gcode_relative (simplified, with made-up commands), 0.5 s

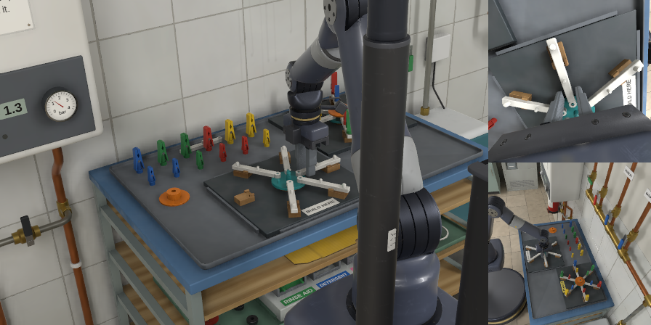R 484 -117 45, 0 0 -100, -100 -2 0, 25. Base. Camera -599 648 772, 77 -43 -47, -51 -86 -6

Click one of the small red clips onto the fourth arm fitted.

G91 G1 X18.7 Y3.6 Z27.4
